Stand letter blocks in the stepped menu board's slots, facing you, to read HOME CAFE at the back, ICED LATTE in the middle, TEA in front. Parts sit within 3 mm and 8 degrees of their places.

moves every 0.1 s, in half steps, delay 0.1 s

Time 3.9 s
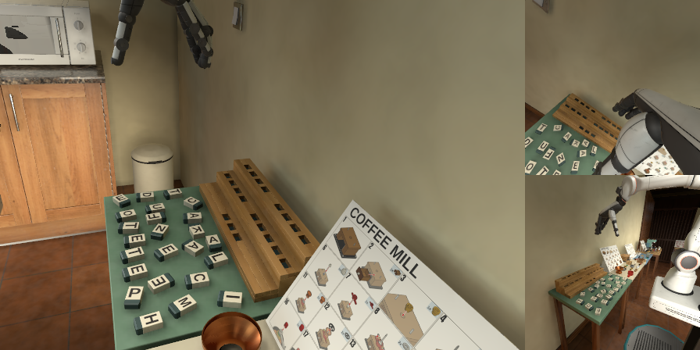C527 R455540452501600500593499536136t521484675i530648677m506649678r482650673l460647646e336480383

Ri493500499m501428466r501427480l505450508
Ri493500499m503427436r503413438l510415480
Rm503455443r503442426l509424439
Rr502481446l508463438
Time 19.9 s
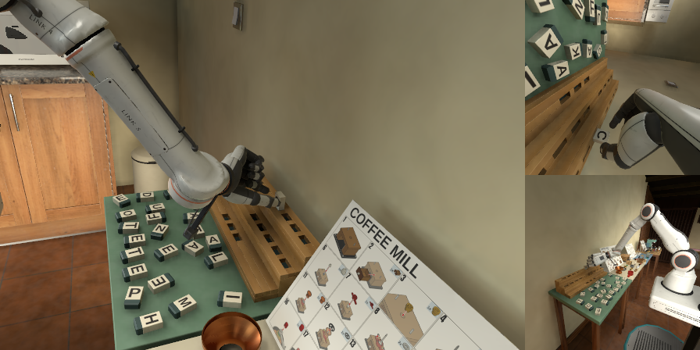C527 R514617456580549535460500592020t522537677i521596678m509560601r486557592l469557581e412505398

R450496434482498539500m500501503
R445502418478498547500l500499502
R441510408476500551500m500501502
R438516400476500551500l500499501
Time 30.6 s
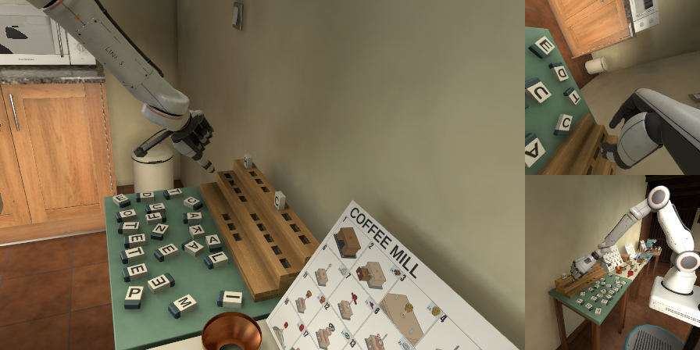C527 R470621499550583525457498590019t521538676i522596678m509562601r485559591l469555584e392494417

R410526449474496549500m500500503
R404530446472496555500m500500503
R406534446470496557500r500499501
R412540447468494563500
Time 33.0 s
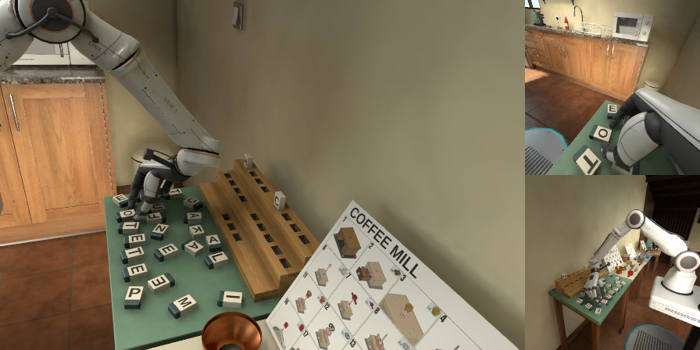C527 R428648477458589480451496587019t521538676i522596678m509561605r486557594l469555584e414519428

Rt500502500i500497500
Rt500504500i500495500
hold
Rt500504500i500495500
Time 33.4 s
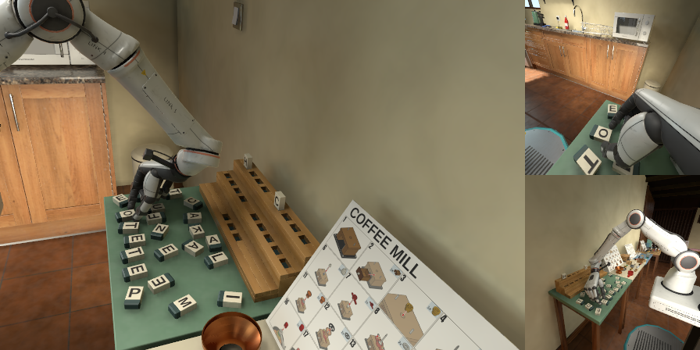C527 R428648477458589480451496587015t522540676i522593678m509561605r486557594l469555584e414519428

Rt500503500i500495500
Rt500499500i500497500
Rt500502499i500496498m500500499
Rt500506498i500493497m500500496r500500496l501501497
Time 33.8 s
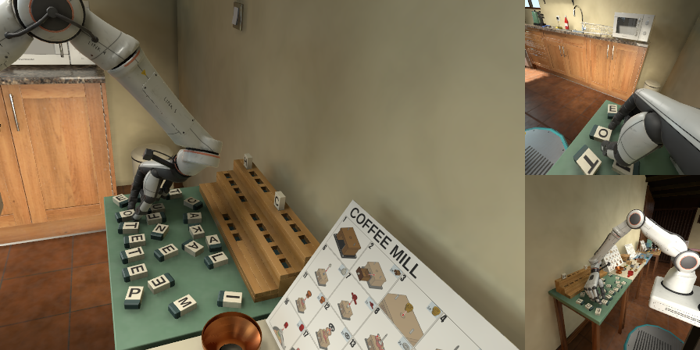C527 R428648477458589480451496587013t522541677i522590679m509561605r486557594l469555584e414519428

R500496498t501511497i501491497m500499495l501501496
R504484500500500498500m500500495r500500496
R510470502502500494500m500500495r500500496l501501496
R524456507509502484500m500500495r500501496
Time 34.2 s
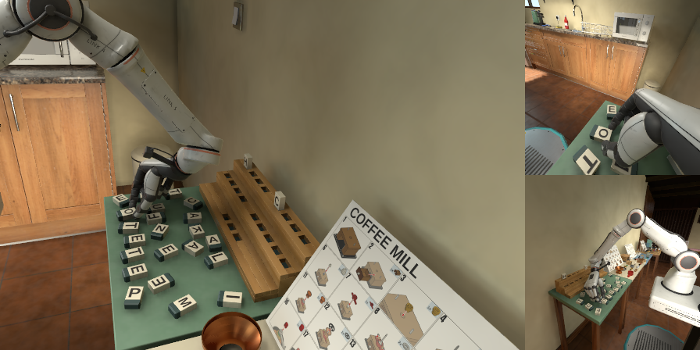C527 R429646477459589481451497587011t522542676i522589677m509561600r486557589l470556580e414518428

R540446512515502473500t500509498m500500496r500501496l501501497
R559440516522504461500m500500496r500501496l500501497
R575438521526506453500m500500496r500501496l500501497
R585440525528506453500
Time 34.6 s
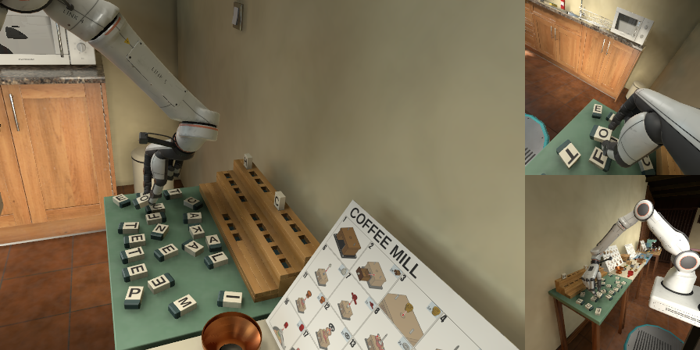C527 R440635481481598493453497588012t521542676i522589678m509562595r486558584l470558576e407507423

R587446527526504455500t501509498m500501496r500501496l500501497
R589452527524506457500
R591454527524506457500
R589460527524504457500m500501498r499502499
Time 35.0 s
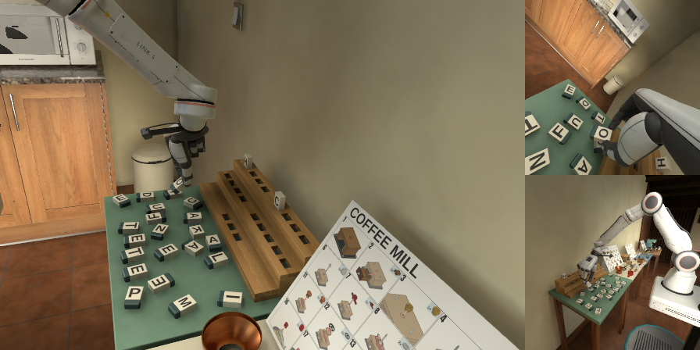C527 R462624488514598512456496589012t521542676i522589678m509563590r486559580l469559573e399499417

R593462532524506455500
R589468529524506457500
R585472529526506455500
R573480525524506457500
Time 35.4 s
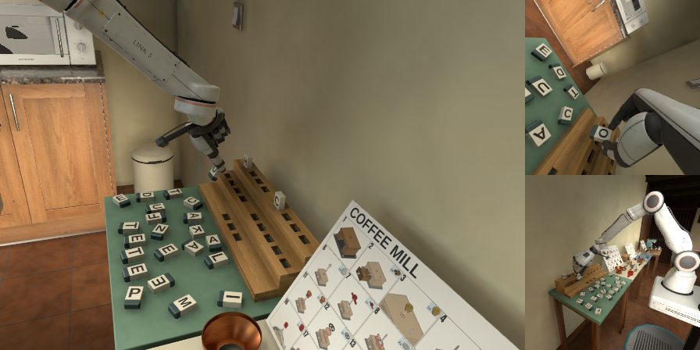C527 R483615496545585526457495590012t521542676i522589678m509564588r485561580l469559572e399498415

R563488520524504459500
R551492516524504459500
R544498512524506459500
R528504509519504463500
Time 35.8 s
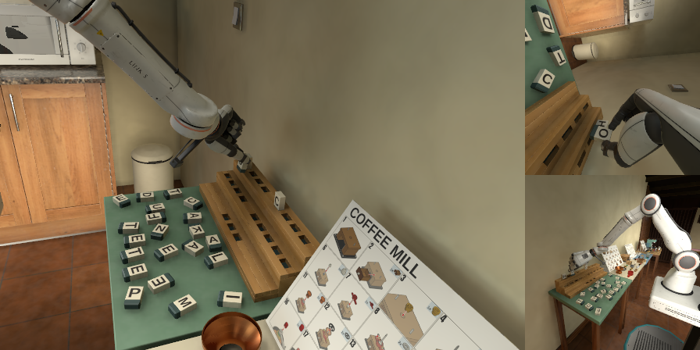C527 R498612501568563536459492591012t521542676i522589678m509564588r485561580l469559572e401500416

R518508505517504467500
R508508502515504475500
R502506500511502482500
hold
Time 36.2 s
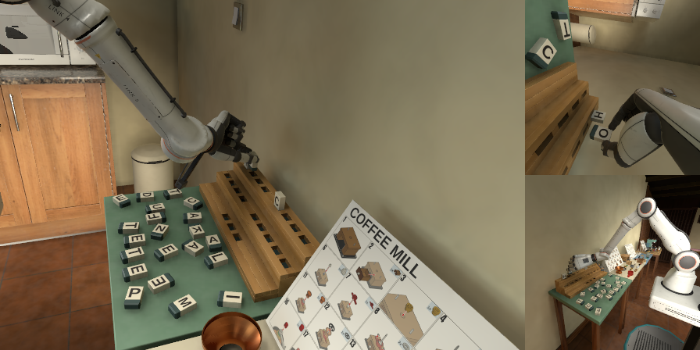C527 R503612502581543540460491591012t521542676i522589678m509564588r485561580l469559572e405504418

R498500498502500496500
hold
hold
hold
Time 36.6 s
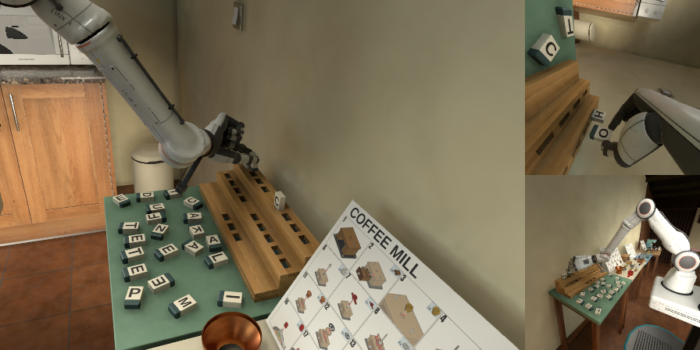C527 R503612502582540541459491591012t521542676i522589678m509564588r485561580l469559572e406505418

hold
R500510500504504500500
R500522502506506502500
R498524502
R498516500
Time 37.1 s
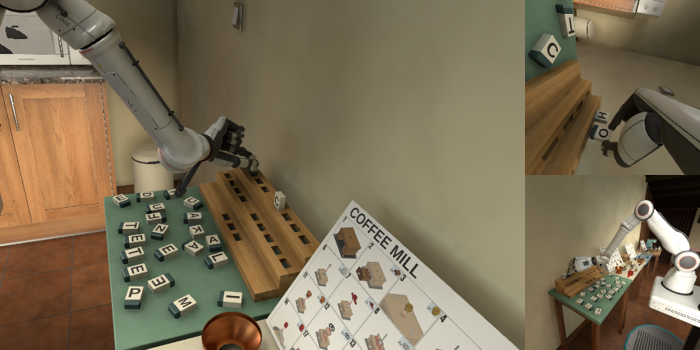C527 R503616503582540540462488592012t521542676i522589678m509564588r485561580l469559572e408507419

R498514500
R500512500
R500506498
R498502498
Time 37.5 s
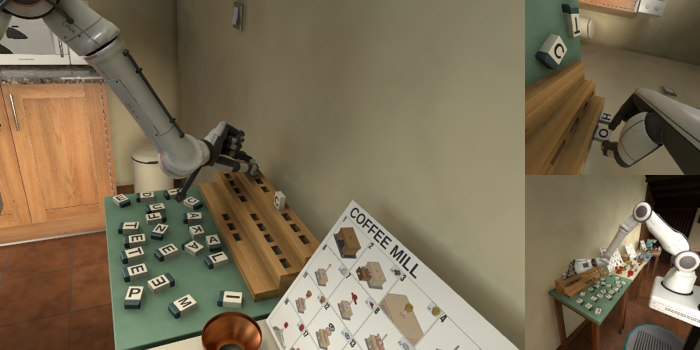C527 R503619503583540540462488592012t521542676i522589678m509564588r485561580l469559572e410509420

hold
hold
Rt501507499i501494499
R498500498t500502500i500498500
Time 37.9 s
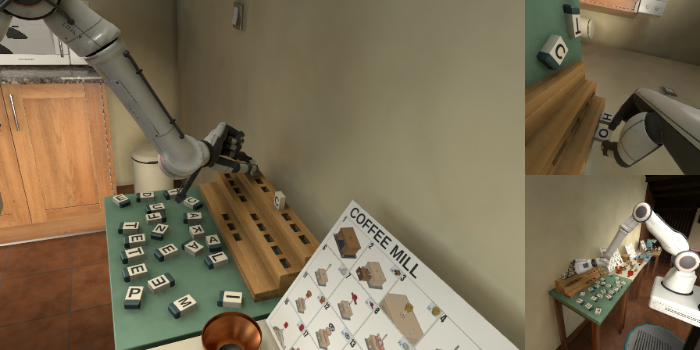C527 R503619503583540540462488592012t521542676i522589678m509564588r485561580l469559572e410509421

R500500496t500499500i500501500
Rt500498500
R498498494t500498500i500501500
R494496490t500497500i500502500
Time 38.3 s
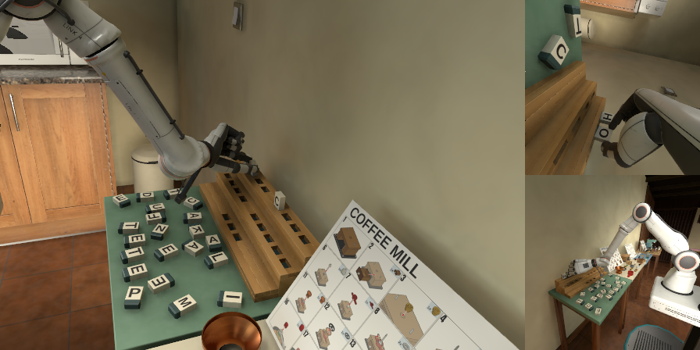C527 R503619503583540540462488592015t521541676i522591678m509564588r485561580l469559572e410509421

R484492487
R477490485t500499500
R473488473496498506500i500501500m500499503r500499502l500499502
R476488459492496512500t501500500i500502500m500499508r500498506l500500504
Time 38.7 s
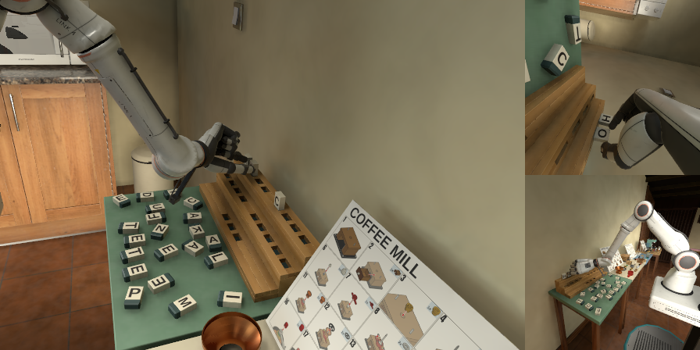C527 R499618500582541540462488592018t521539676i522593678m509564589r485561580l469559573e408507419

R478490443485494521500t501499500m500499509r500498505l500498504
R481496431481492529500m500499505r500498510l501497508
R485496419479492533500i500501500m500497506r500499507l501498506
R487502411477492535500m500498506r500499506l501501504
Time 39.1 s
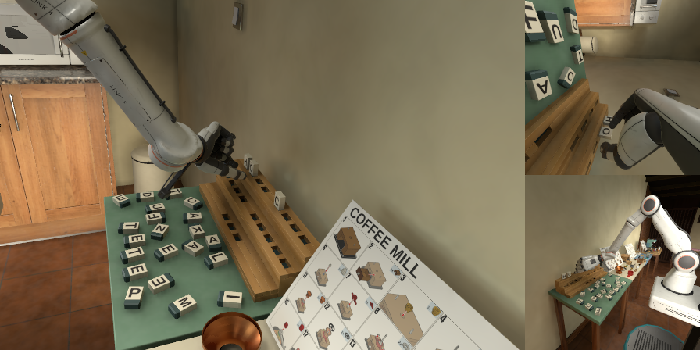C527 R494618487572558538458492591019t522538676i522595678m509562597r486557589l469556580e404500412

R488506401475492535500r500500503l501500502
R488510389473492537500i499500500m499501503l501500502
R488512387473492539500m499501502
R488514383473492539500l500499501
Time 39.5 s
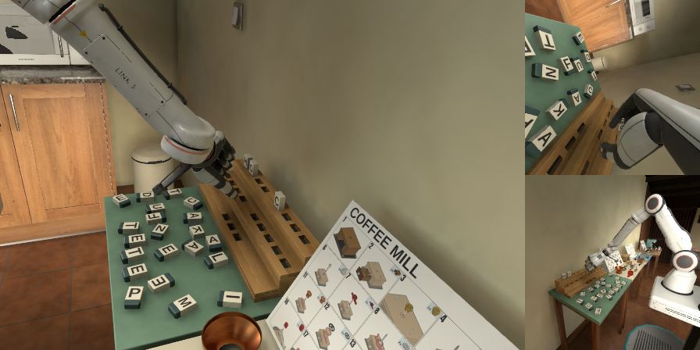C527 R489621465552580531454496589019t522538676i522596678m509560603r486557593l470556583e402497403

R488518381473492537500m500501502l500499501
R488520383473492537500i500499500m500502502
R490522388473492537500
R490524388471490539500m500501501
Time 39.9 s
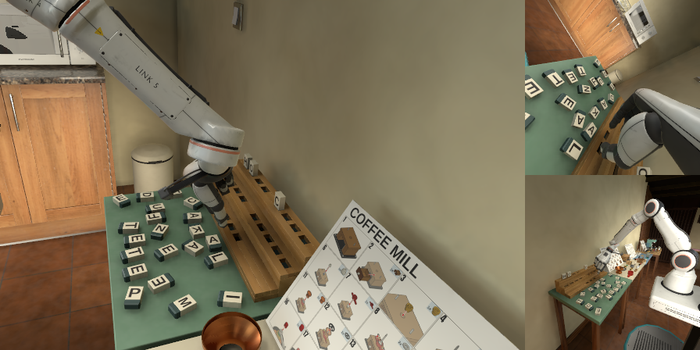C527 R485626440526595517448499586020t522538676i521596678m509561605r486557593l469555584e407500397

R492526388471490539500
R494528392468490541500
R494532398466488547500
R497532412464488549500
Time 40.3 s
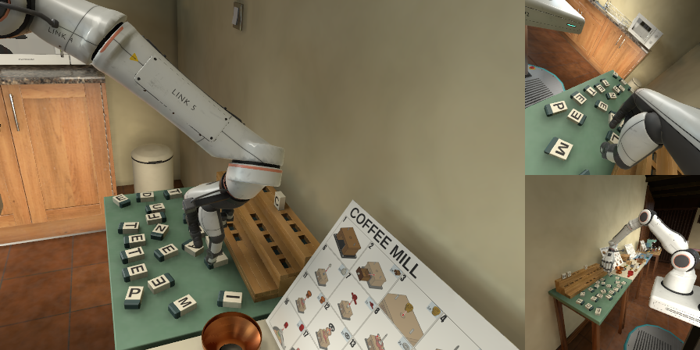C527 R482632415496600499442499581020t522538676i522596678m509562605r486557593l469555584e418511392

R499530432466488543500
R500524458471490535500
R501516480477492525500
R500510494485494517500
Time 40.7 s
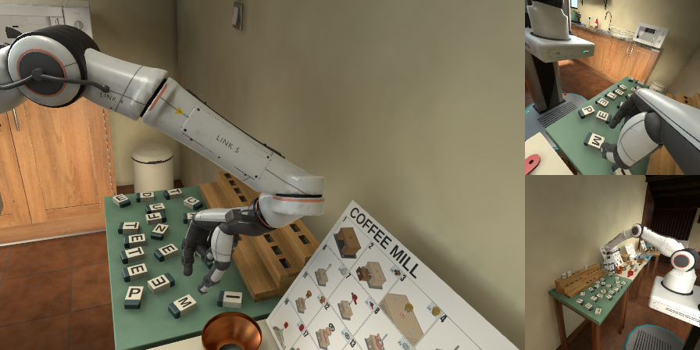C527 R480637402468592478436497577020t522538676i522596678m509562605r486557593l469555584e432534392

R498504500492498510500
R498502500
hold
hold
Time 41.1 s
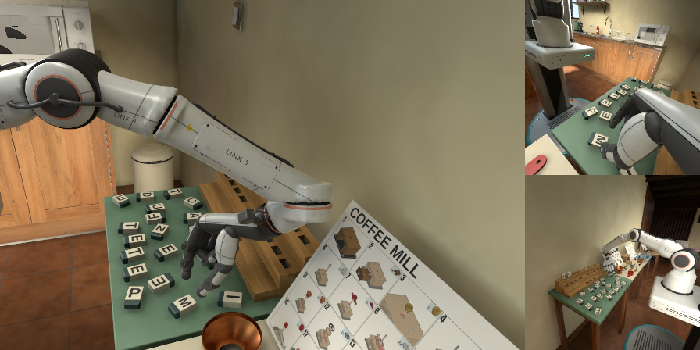C527 R480638401463589473435496576020t522538676i522596678m509562605r486557593l469555584e435542394

hold
hold
hold
R498500502
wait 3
R494514496500498500500
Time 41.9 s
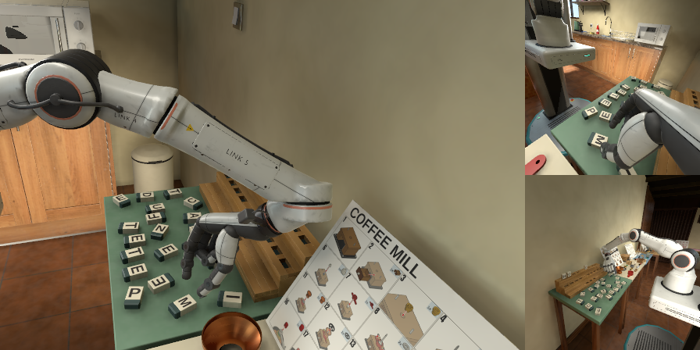C527 R480638401463589472435497576020t522538676i522596678m509562605r486557593l469555584e435542394

R490532492
R490538494
R496532498
R498524500
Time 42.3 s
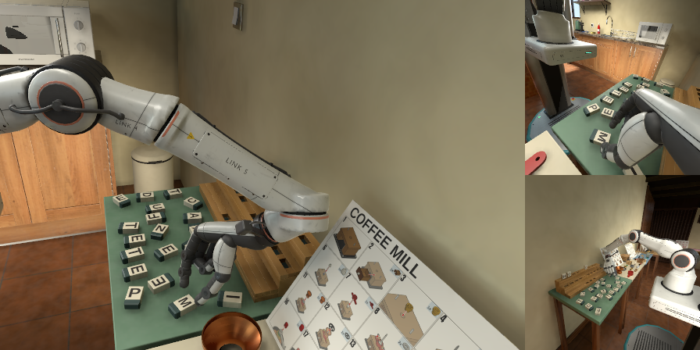C527 R479644400463588472435496576020t522538676i522596678m509562605r486557593l469555584e436545394

R498516500
R498506500
hold
hold
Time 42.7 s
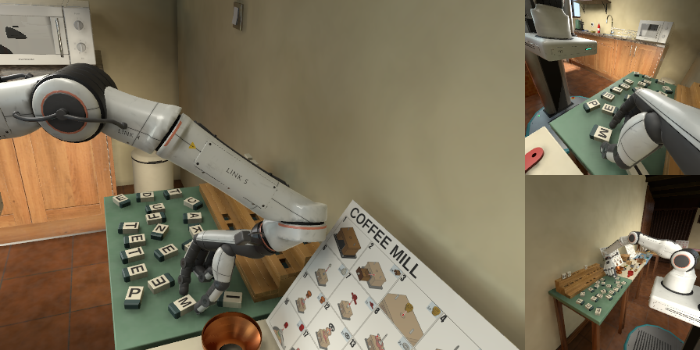C527 R479648400463589472435496576020t522538676i522596678m509562605r486557593l469555584e436547394

Rt500501501i500497500
Rt500503501i500494500
Rt500504500
R498500500t499506500i500494500
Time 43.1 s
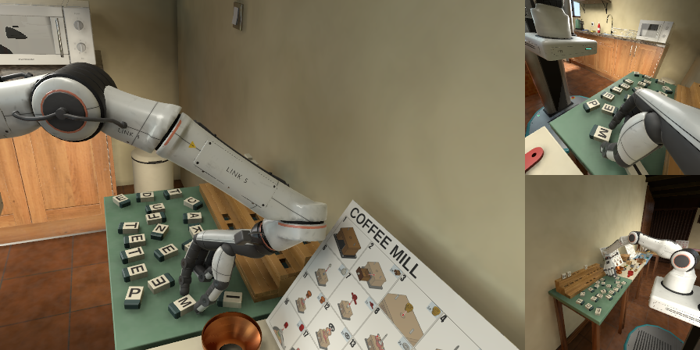C527 R479648400463589472435497576016t522539677i522592678m509562605r486557593l469555584e436547394

Rt499505500i500494500
Rt499501499i500498499
Rt500504498i501494498m500500499r500500499l501500499
Rt500508497i501491497m500499495r500500496l501501496
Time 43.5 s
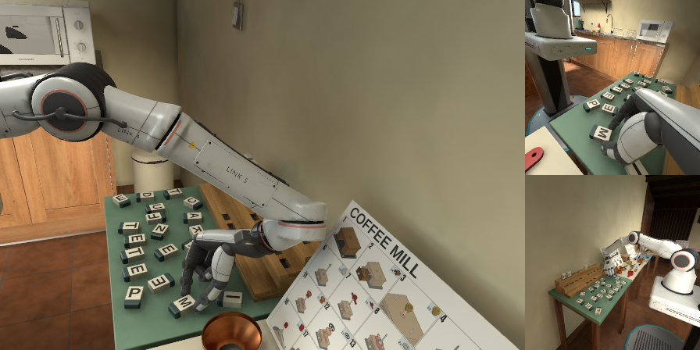C527 R479648400463589472435497576013t522541677i522590678m509562606r486557593l469555584e436547394

R498496500t500507498i501493498
R500486506502500496500t500505499i500497499m500500495r500500496l501501496
R501472516504502492500m500500495r500500496l501501497
R507460532511504484500i500496499r500501496l500501497
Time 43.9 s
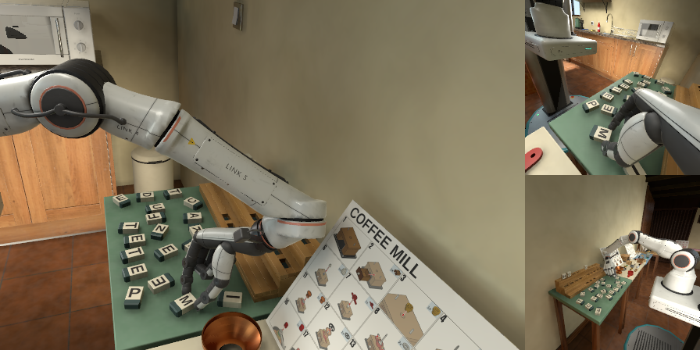C527 R479646401465590473435497576012t522541676i522589678m509562600r486557589l470557580e436546394

R510452548517506477500m500500496r500501497l500501497
R513446569523508467500t501506499i501494499m500501497r500501497
R517442585527510461500t501507499m500501496r500501497l500501497
R521442591527510461500t501508498i501493498m500501496r500501497l500501497
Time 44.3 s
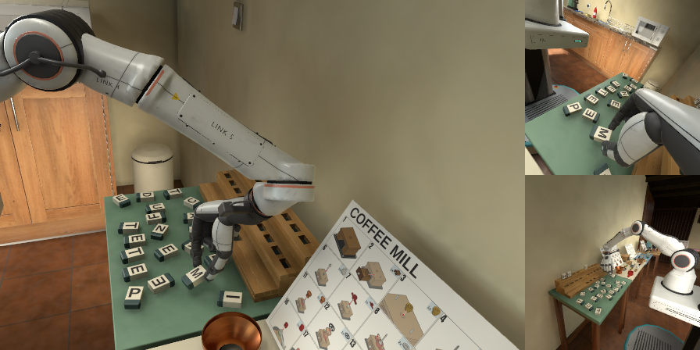C527 R483637415483598487438500579012t522542676i522589678m509562595r486558585l469558576e430529395

R522444595527510463500t500509498i501492497m500501496r500501497l500501497
R522450595525508465500i501490497m500501497r499501497
R522454597525508465500m500501498r499502498
R522456599525508467500t501509498i501491498r499502498
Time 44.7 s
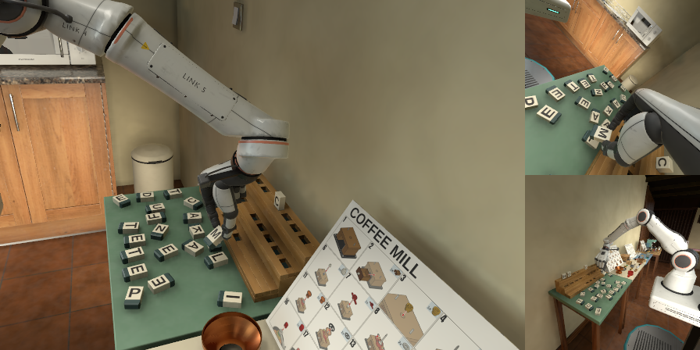C527 R490626436510599505444502583013t521542676i522589678m510564590r486559581l469559573e418512398

R522458599525508467500m500500499l500500499
R524460601527508465500
R522462599527508465500
R522466601527508463500
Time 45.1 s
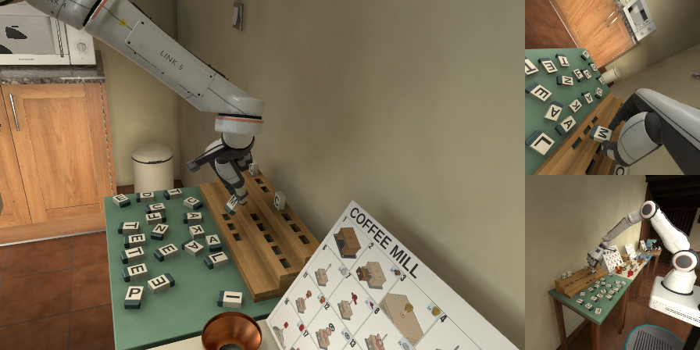C527 R497617459535591520449501586013t522542676i522589678m510564589r485561580l468559572e410503402

R522472601529508461500
R518480593529508461500
R517488579527508461500
R512498562527508461500
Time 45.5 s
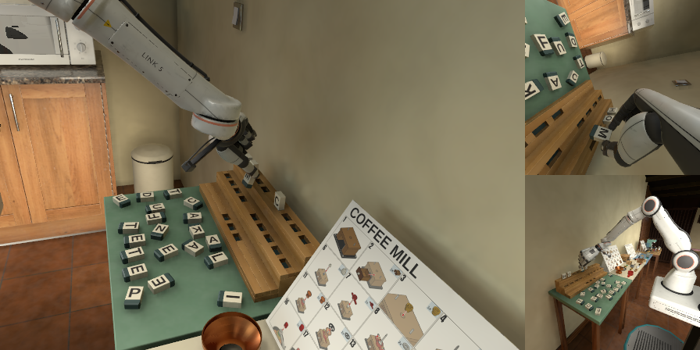C527 R504611481560573533455497589013t522542676i522589678m510564589r485561580l468559572e405500407

R508506548527508465500
R505512532523506469500
R503514518519506473500
R500514508515504479500
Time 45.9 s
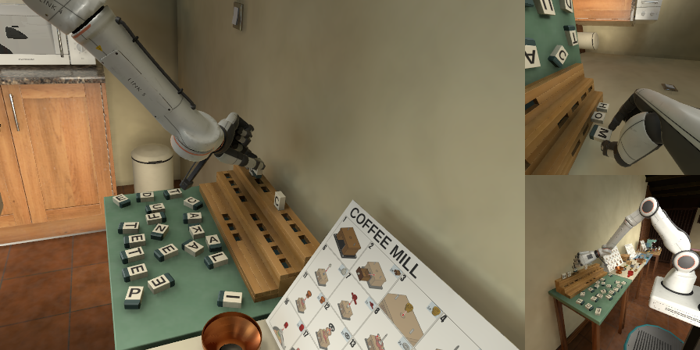C527 R507611491577550539459493591013t522542676i522589678m510564589r485561580l468559572e406502411

R500510502511502484500
R498506500506502490500
Rt501508498i501492498
Rt501507498i501493498
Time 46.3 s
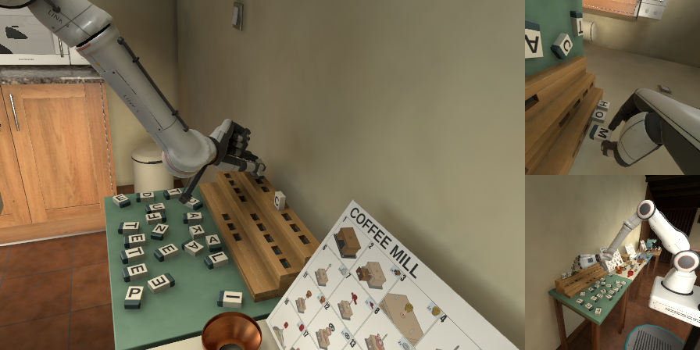C527 R507612491582540540460491591013t522542676i522589678m510564589r485561580l468559572e408505413

Rt500504499i500496499m500500501r500500501l501500501
R500500498m500499503r500499502l501499502
R500510498502500502500m499499504r500499503l501499503
R498518498504500502500m499499504r500499503l501499503
R498520498
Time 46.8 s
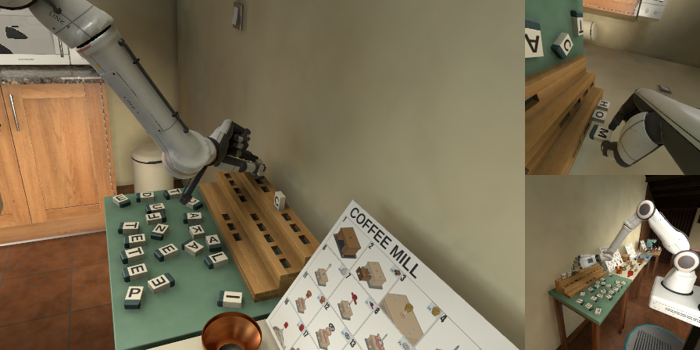C527 R507613491582540540460491591013t522542676i522589678m509563592r486560582l469558574e409506413

R500516500
R500516500
R498514502
R498506500
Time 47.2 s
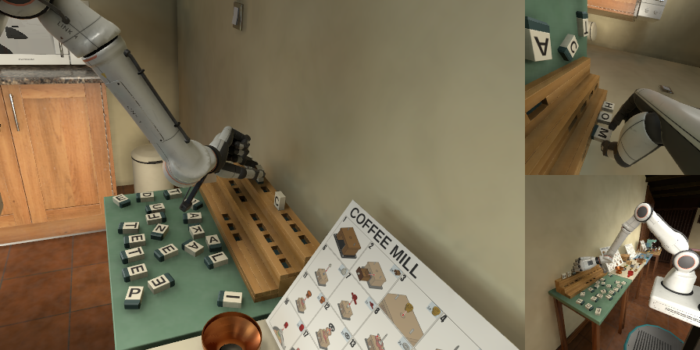C527 R507618492582540541460489591012t522542676i522589678m509562594r486559584l469558576e412509414

hold
hold
hold
Rt500503499i500497499m500500501
